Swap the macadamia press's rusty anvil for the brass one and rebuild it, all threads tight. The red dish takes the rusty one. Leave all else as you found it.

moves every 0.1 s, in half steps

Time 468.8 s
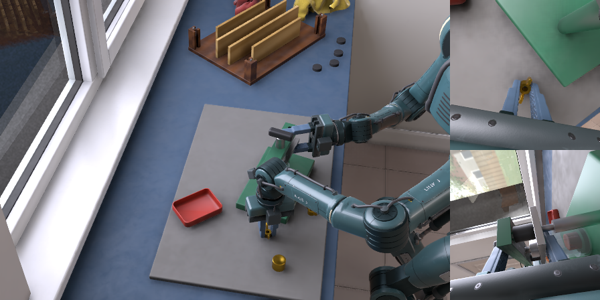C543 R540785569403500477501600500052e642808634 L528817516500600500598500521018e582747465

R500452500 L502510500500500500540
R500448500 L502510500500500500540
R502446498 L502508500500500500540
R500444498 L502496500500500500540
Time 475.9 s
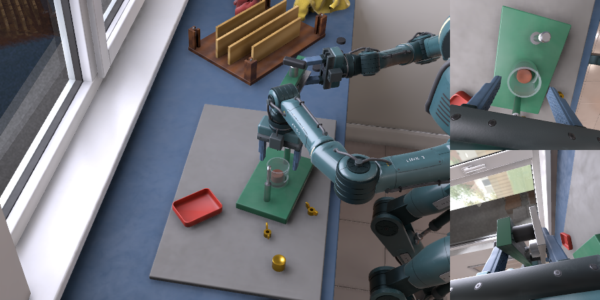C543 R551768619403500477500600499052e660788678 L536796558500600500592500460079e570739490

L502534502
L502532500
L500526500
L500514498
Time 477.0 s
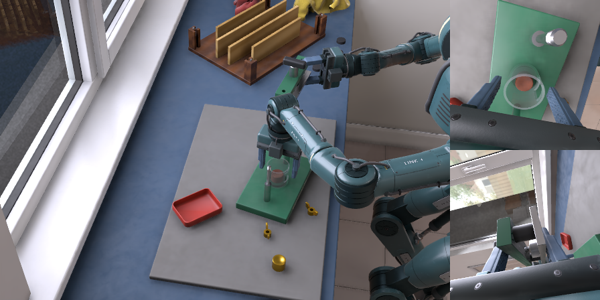C543 R551768619403500477500600499052e660788678 L536802559500600500592500460079e570743491

hold
L502500500500500500497
L502500498500500500497
L502498498500500500497
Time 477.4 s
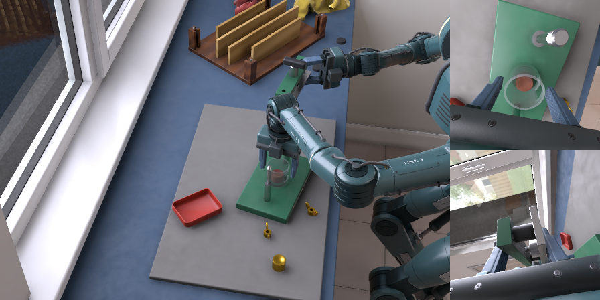C543 R551768619403500477500600499052e660788678 L536803559501600500592499460072e570743491

L502498498500500502497
L502498500500500502497
L500498500500500500497
L500498500500500500497
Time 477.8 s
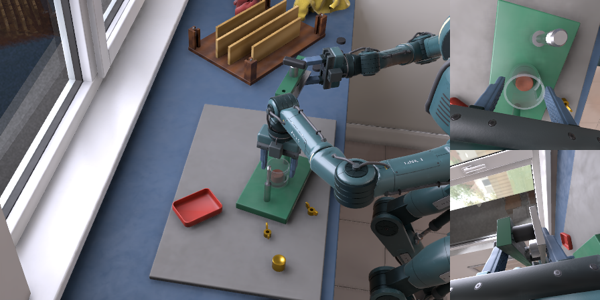C543 R551768619403500477500600499052e660788678 L536802559500600500592500460066e570743491

L502498500500500500497
L502500500500500500497
L502500498500500500497
L500500498502500500497
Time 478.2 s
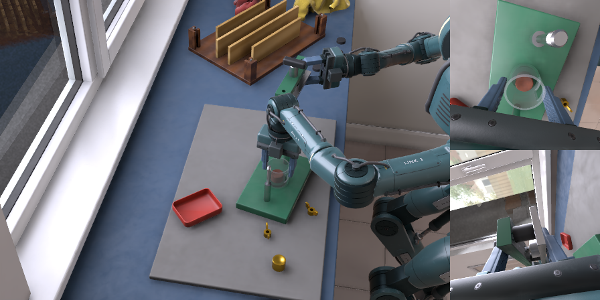C543 R550768619403500477500600499052e660788678 L536803559500600500592500460060e570743491

L500498498502500500497
hold
L502498500500500500497
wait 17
L502488500
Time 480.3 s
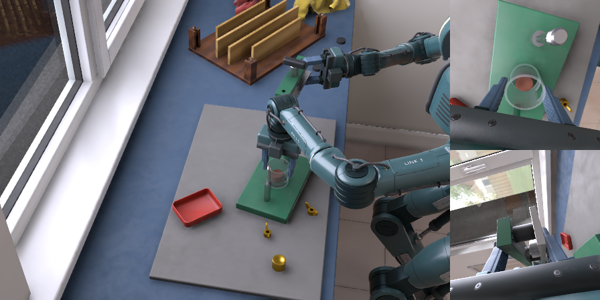C543 R550768619403500477500600499052e660788678 L536802559500600500592500460060e570743491

L502474500
L500454498
L503442494e498468498
L508436479500506502500
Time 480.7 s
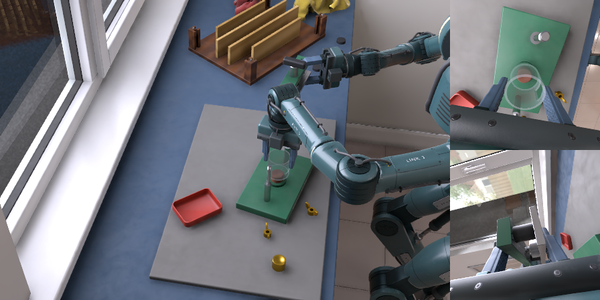C543 R550768619403500477500600499052e660788678 L537792558500600500591500459060e570739490

L515440456500510502500
L524460429500516500500
L531480408500520500500
L535494396500522500500
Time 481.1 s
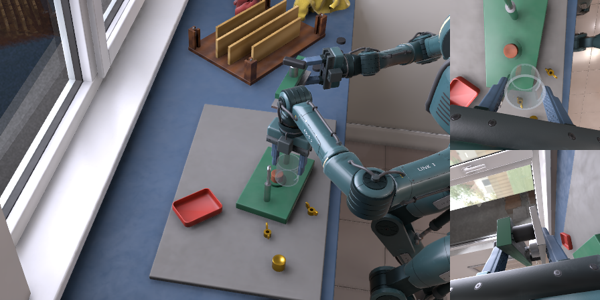C543 R550768619403500477500600499052e660787678 L542785542499600500586501448060e574736477

L536498392498524500500
L536500392498524498500e558498408
L535508398500522498500e565498415
L530528414500518500500
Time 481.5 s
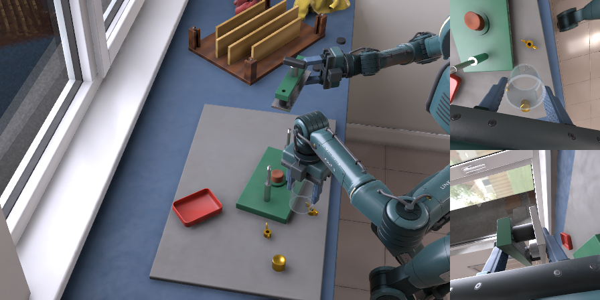C543 R551768619403500477500600499052e660787678 L549787520500600500576500435060e587736457

L523550435500514500500
L514574466500508500500
L506586487
L502572498
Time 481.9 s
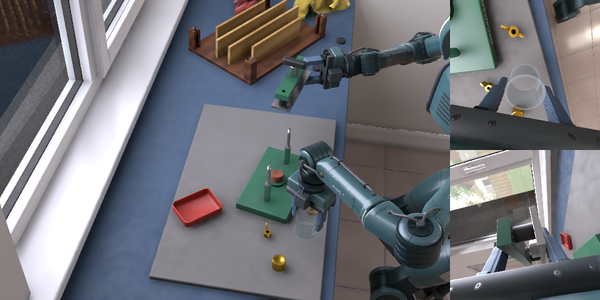C543 R551768619403500477500600499052e660787678 L551803513500600500572500431060e594740451

L500550500
L500530500500500500500
L502520498
L502510498
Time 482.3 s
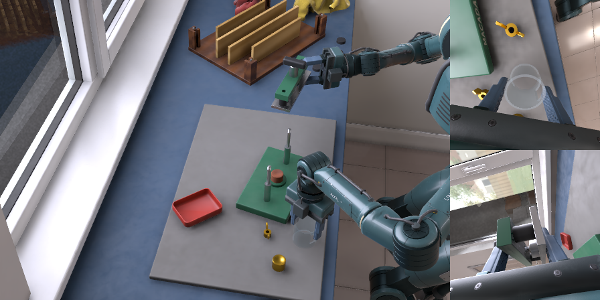C543 R551768619403500477500600499052e660787678 L551809513500600500572500431060e593743451

hold
hold
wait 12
L502504498500500500516
hold
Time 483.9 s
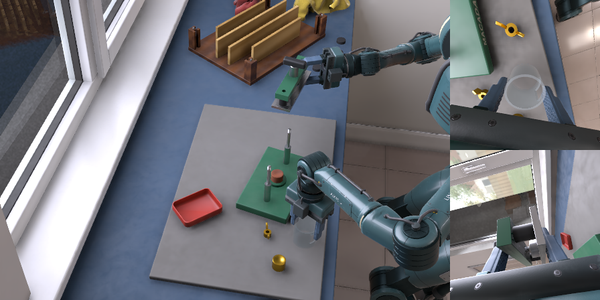C543 R551768619403500477500600499052e660787678 L551809513501600500572499431065e593743451

hold
hold
L500492500
L500480500
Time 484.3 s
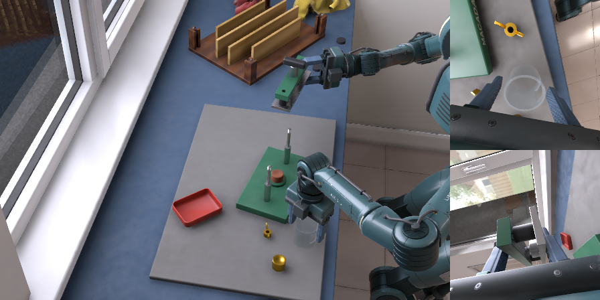C543 R551768619403500477500600499052e660787678 L551809513500600500572499431076e593743451

L500464502502502502500
L499450508501506504500
L494450521501516508500e491480507
L487462544502530514500e481486515
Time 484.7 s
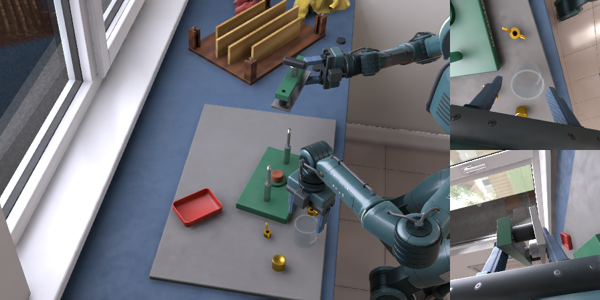C543 R551768619403500477500600499052e660787678 L550801514498600500570502429076e593740451

L479478565502544525500e471490528
L472490585501556531500
L470494594498562536500
L470498598494564537500
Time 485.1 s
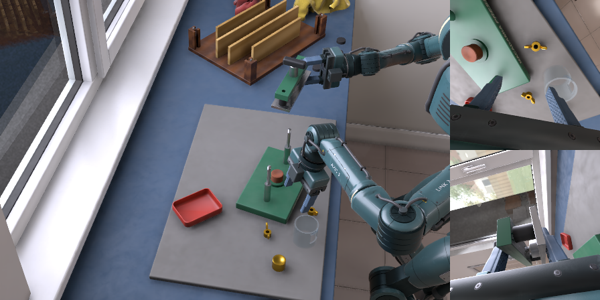C543 R550767619403500477500600499052e660788678 L544797532478597505534513407076e585740459

L470498596490562539500
L470496594488560538500
L474496583486550536500
L479496565489540529500
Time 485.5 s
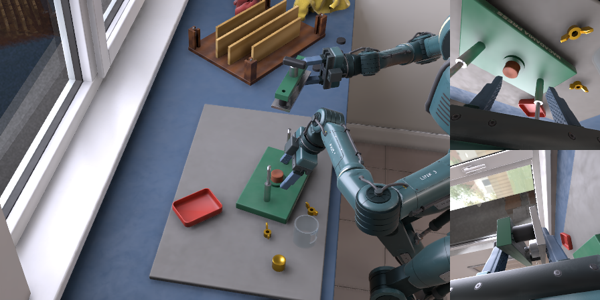C543 R550768619403500477500600499052e660788678 L538797552456589510490506401076e577741472

L487502544491526519500
L492508523496514512500
L499510508499506506500
L502506500
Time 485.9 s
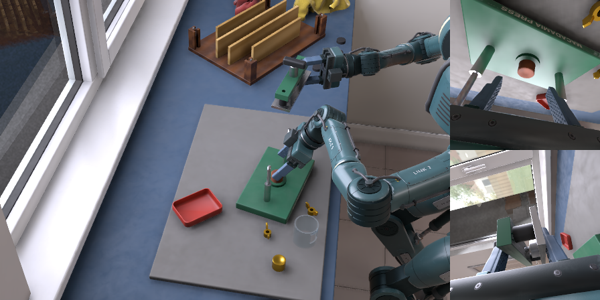C543 R550768619403500477500600499052e660788678 L536798558449585513476500403076e575742477

hold
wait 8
L500498500
hold
L500502500500500500497
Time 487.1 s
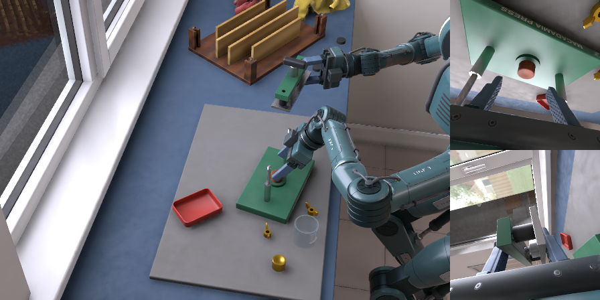C543 R551768619403500477500600499052e660788678 L536798558449585513476500403076e575742477

L498512502
L495524503
L495532503500500500497
L500530502
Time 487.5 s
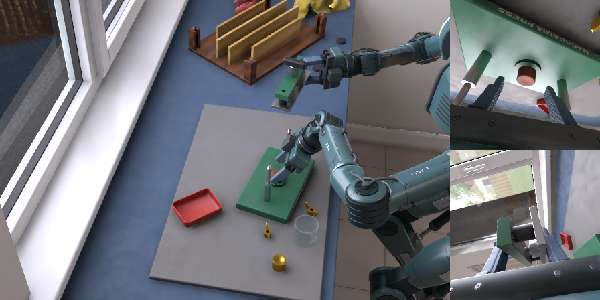C543 R550768619403500477500600499052e660788678 L535804559449585513476500403070e574744478

L502526500500500500497
L502518500
L502510498500500500497
L502502498
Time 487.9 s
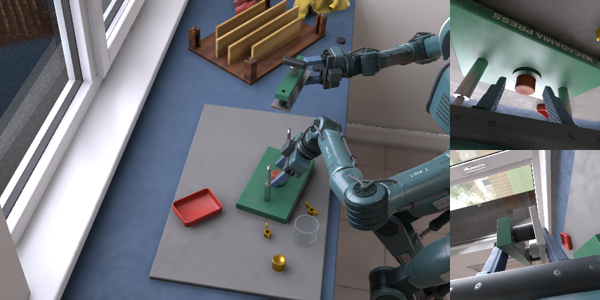C543 R550768619403500477500600499052e660788678 L535807559449585513476500403064e574746479

L502498498500500502497
hold
L500498500500500500497
hold
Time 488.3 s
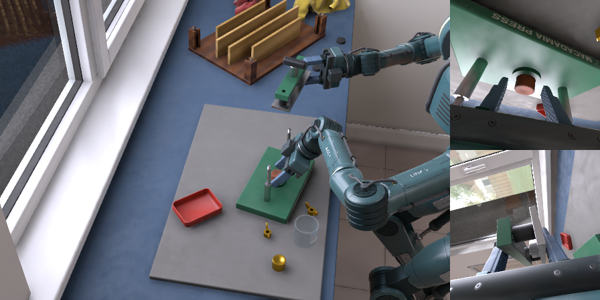C543 R551768619403500477500600499052e660788678 L535807559449585512476500403058e574746479

L502498500500500500497
hold
hold
hold
L500498500500500500460
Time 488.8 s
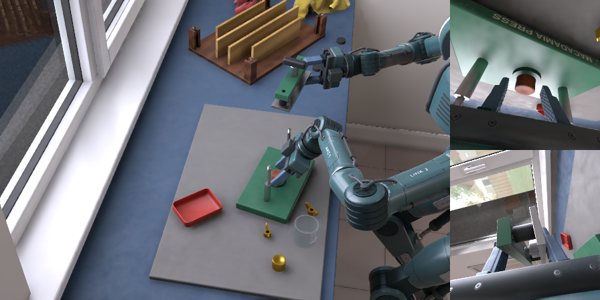C543 R551768619403500477500600499052e660788678 L535807559449585512476500403055e574746479

L500498500500500500460
L500498498502500500460
L502500498502500500463
hold
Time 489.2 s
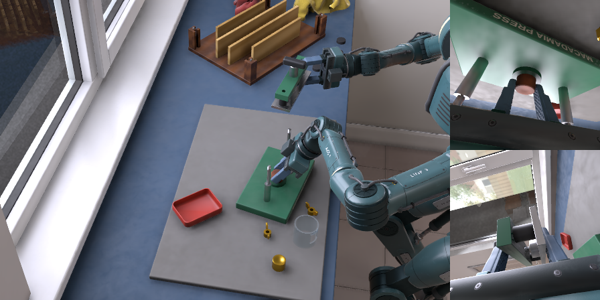C543 R551768619403500477500600499052e660788678 L535807559449585513476500403031e574746478

hold
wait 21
L502488498
L502476498
L500452500e498472498
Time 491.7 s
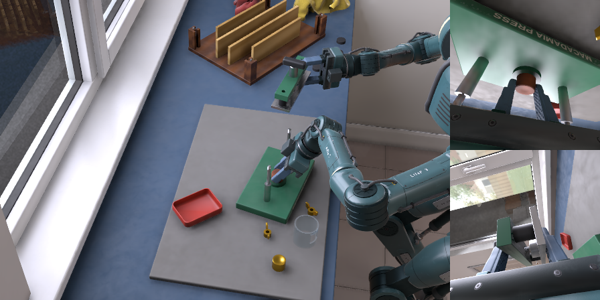C543 R550768619403500477500600499052e660788678 L535806559449585513476501403031e574746478

L498432500e498462498
Re501506494 L492420497500498502500e499458496
L481418491498496500500
L457432481498492500500
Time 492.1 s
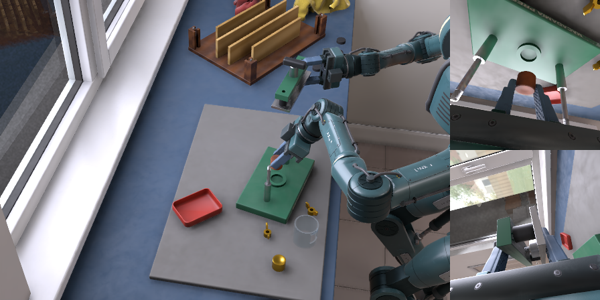C543 R551768619403500477500600499052e660787678 L533793558449585512477500403031e574738477

L432452470500488500500
L415480464500484500500
L403492460500482502500
L401498459500480502500
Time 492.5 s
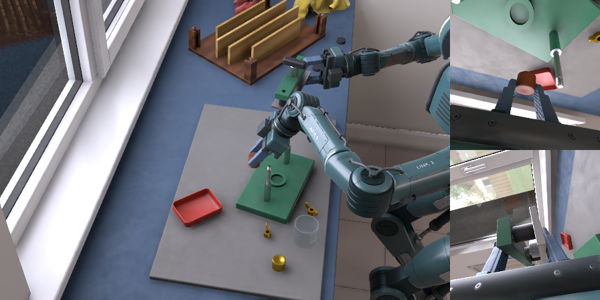C543 R550768619403500477500600499052e660787678 L516785551448585506488500401031e574735478

L404498458502480502500
L403498460502482502500
L401500459500482502500
L409512463500482502500
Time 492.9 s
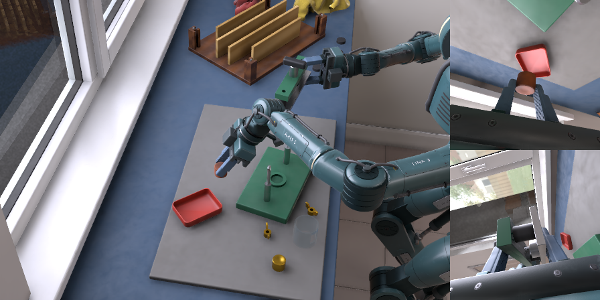C543 R551768619403500477500600499052e660787678 L495785542448586499502500400031e572736484

L422528467500484502500
L447556477499490504500e492526535
L472580487500494502500e495534528
L490592496500498502500e499540520
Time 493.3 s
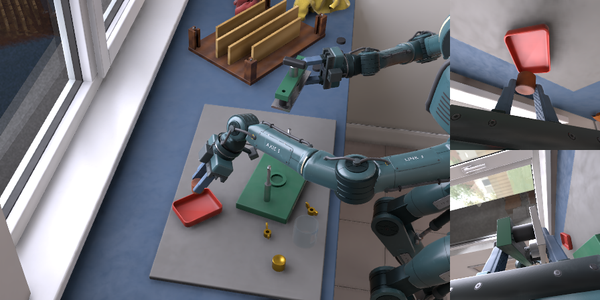C543 R550768619403500477500600499052e660787678 L483796537448585494511500401031e570741492

L498588500
L502564500
L504542499
L502524500
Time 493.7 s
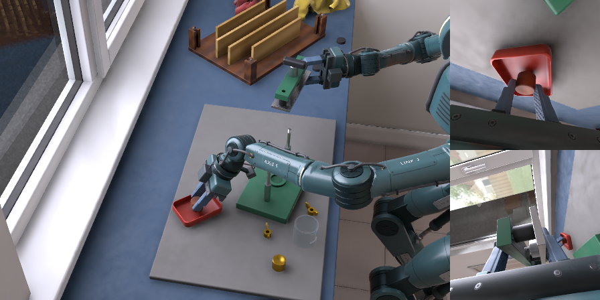C543 R550768619403500477500600499052e660787678 L482811536447585494511500401031e570749495

L502516500
L502512500
hold
hold
hold
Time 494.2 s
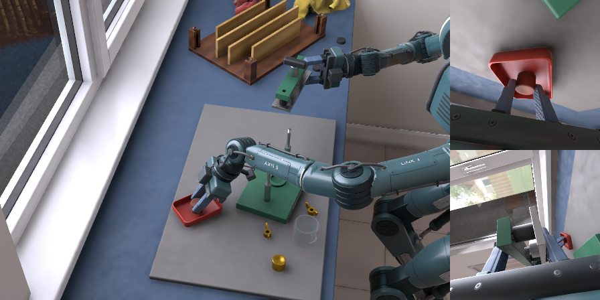C543 R551768619403500477500600499052e660787678 L482812536447585494511500401031e570749495

hold
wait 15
L504512499500500498523
hold
hold
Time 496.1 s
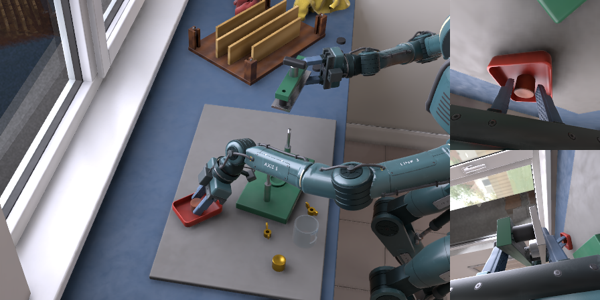C543 R550768619403500477500600499052e660787678 L482814536448585494511500401043e570750495

hold
hold
hold
L500496500
L500486500
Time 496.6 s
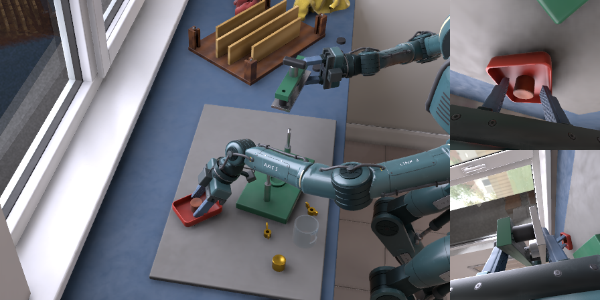C543 R550768619403500477500600499052e660787678 L482814536448585494511500401054e570750495

L502472498
L507458493502498500500
L518460487503496496500
L535470469506492489500
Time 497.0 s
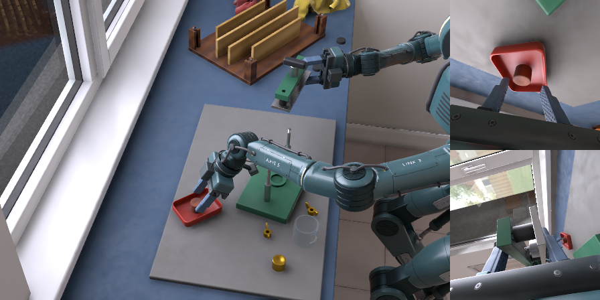C543 R550768619403500477500600499052e660787678 L485806535449586494513501401054e570747492

L554486454509486483500
L571498439511482480500e523488425
L580502434512480478500e527488423
L582500431512478476500
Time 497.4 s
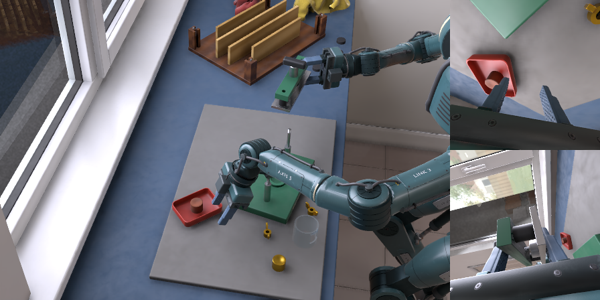C543 R551768619403500477500600499052e660787678 L499805522463593496526506404054e575744477

L582500431510478475500
L583502429509476473500
L582502431509476473500
L584502431508476475500
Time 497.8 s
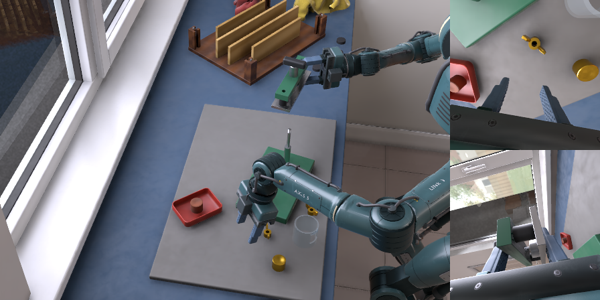C543 R550768619403500477500600499052e660787678 L516806507481598498543506410054e583743462

L582500432506478475500
L575500437504480476500
L566500444504480478500
L549500459503486484500
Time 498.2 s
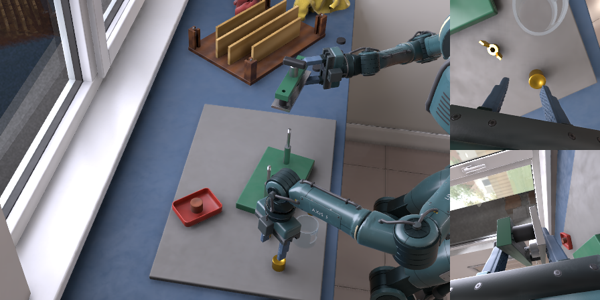C543 R551768619403500477500600499052e660787678 L531806495497600500557502418054e593742452

L533500475502492490500
L516500488501496494500
L507500495
hold
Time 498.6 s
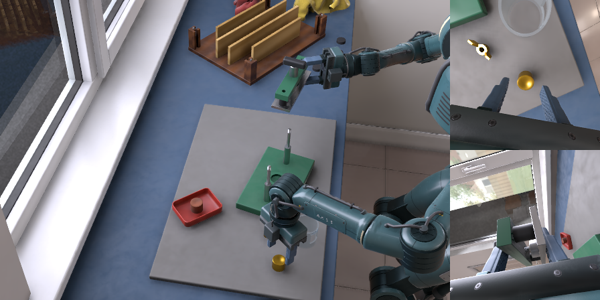C543 R551768619403500477500600499052e660787678 L534806493500600500559500419054e595742449

hold
hold
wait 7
L501508496e498496502
L499520494e498498502
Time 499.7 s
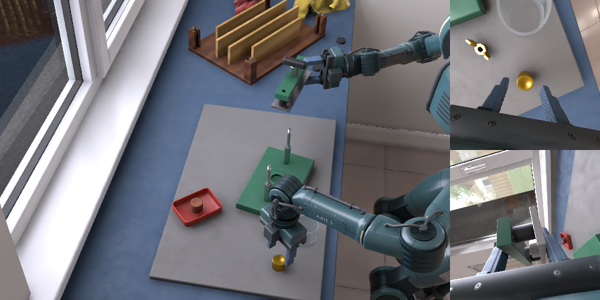C543 R551767619403500477500600499052e660787678 L534807492500600500559500419054e595742449

L499528496
L500534498
L502530498
L502524498
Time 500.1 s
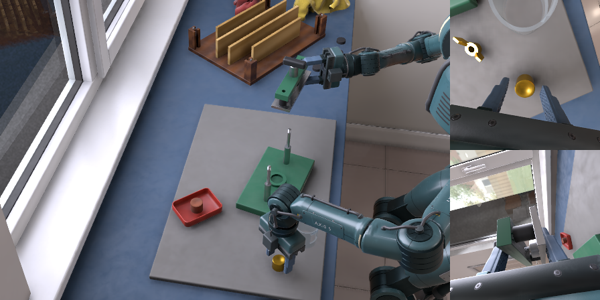C543 R550768619403500477500600499052e660787678 L534814492500600500559500419054e595744450

L502512500
hold
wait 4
L500498500500500500460
L500498500500500500460
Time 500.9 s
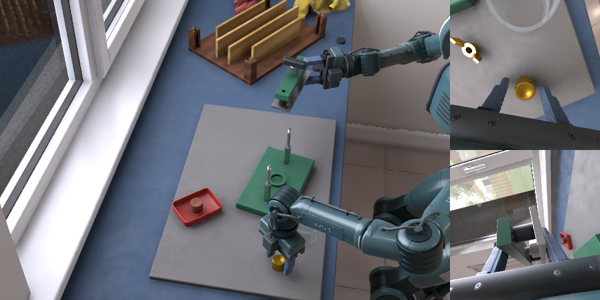C543 R551768619403500477500600499052e660787678 L534815492500600500559500419053e595744450

L502498500500500500460
L502500498500500500460
L502500498500500500464
hold
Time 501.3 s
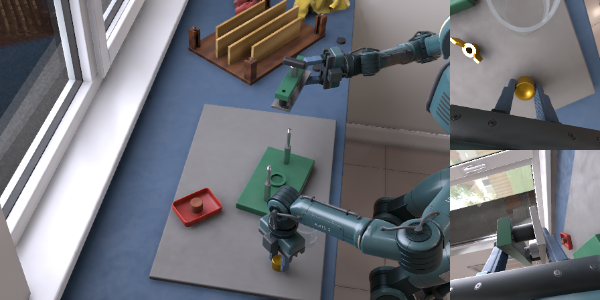C543 R551768619403500477500600499052e660787678 L534815492500600500559500419031e595744450

hold
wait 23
L500484498
L500464498
L500432500500500502500
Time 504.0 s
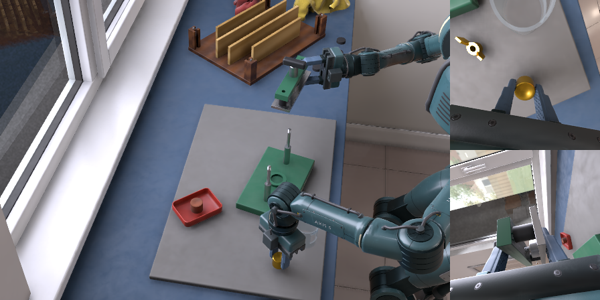C543 R550768619403500477500600499052e660787678 L534810492501600500559500419031e595743450

L502408500
L500394500
L500392502
L501396508e493468503
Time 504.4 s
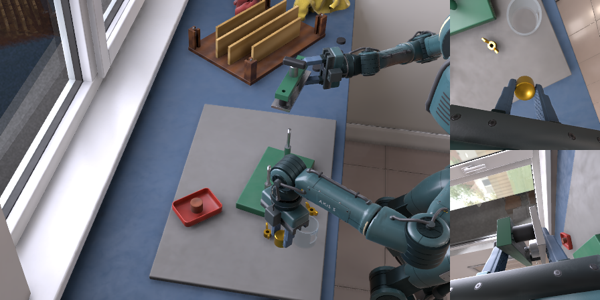C543 R550768619403500477500600499052e660787678 L534788492500600500559500419031e596738449

L501404520500502500500e488468512
L502428547500504500500e474476524
L504454574500506500500e464484535
L505478594500508500500e459490542
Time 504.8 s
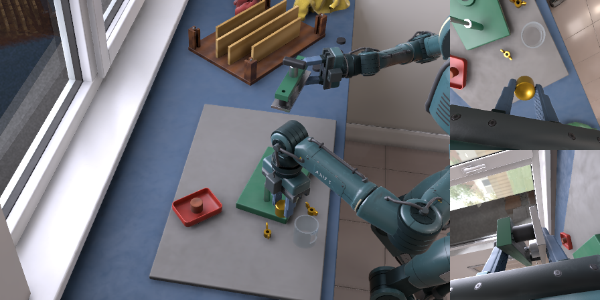C543 R550768619403500477500600499052e660787678 L534775504500600500556500417031e591733453

L507492603500508500500e455494549
L507500607500508500500e452498559
L507500607500508500500e453496565
L506498608502508500500
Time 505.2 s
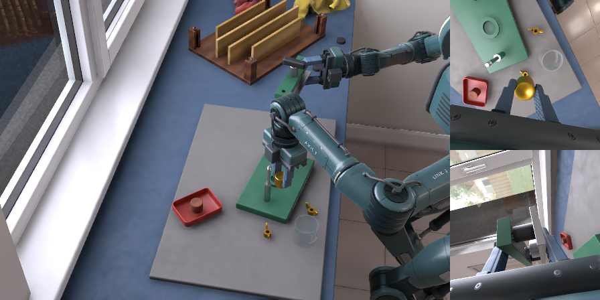C543 R550768619403500477500600499052e660787678 L535775527500600499551499414031e581732465

L506496608502508500500
L507498607502508500500
L505502604500508500500
L505518592500506502500
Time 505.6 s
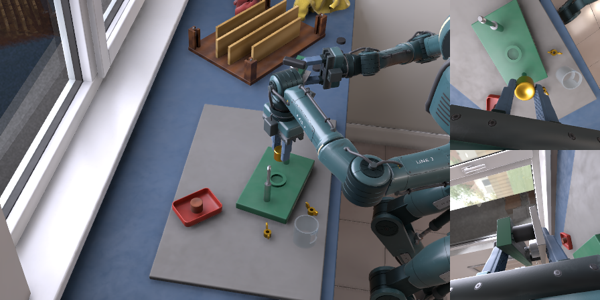C543 R550768619403500477500600499052e660787678 L536776550501600500546499411031e572732482

L504540576502506502500e480512560
L505568545502504500500e489528531
L503592521e495536515
L503598505
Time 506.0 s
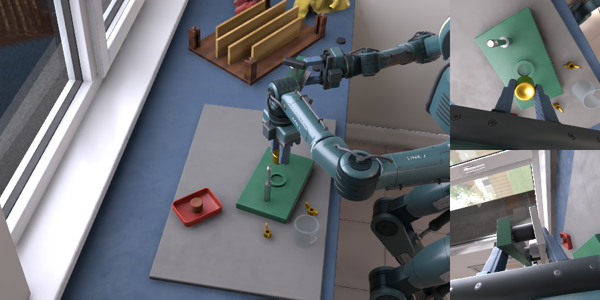C543 R550768619403500477500600499052e660787678 L536792558500600500544500410031e570737491

L502586500
L502564498
L502542498
L502518498
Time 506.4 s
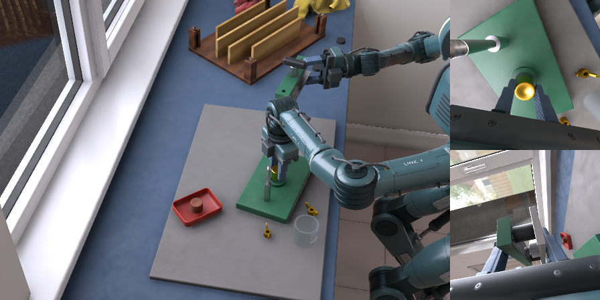C543 R550768619403500477500600499052e659787679 L536804558500600500544500410031e570744491

L502504498
hold
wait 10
L500502500
L502506500
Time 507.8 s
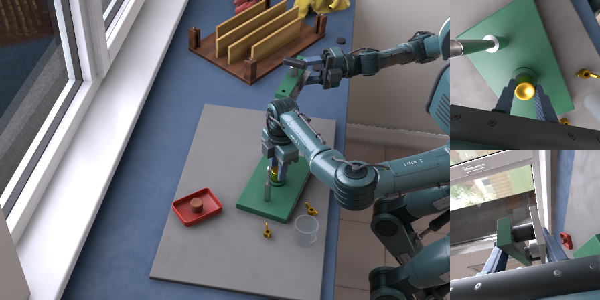C543 R550768619403500477500600499052e659787679 L536805558500600500544500410031e570745491

L502508500
L502508500
L502506500
L502508500
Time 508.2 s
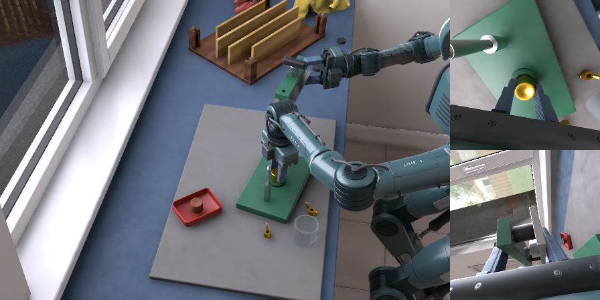C543 R551768619403500477500600499052e659787679 L536807558500600500544500410031e570745491

L502512500
L502514500
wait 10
L502510500
L502506500
